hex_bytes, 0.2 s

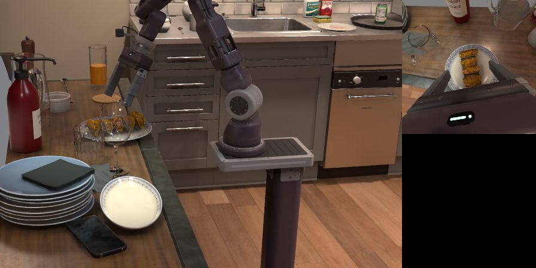R -228 594 1891, -41 87 -26, -54 0 84, 110. Camera 1656, 1 35 94, 100 -3 0

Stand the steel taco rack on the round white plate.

8217FF749800800800009
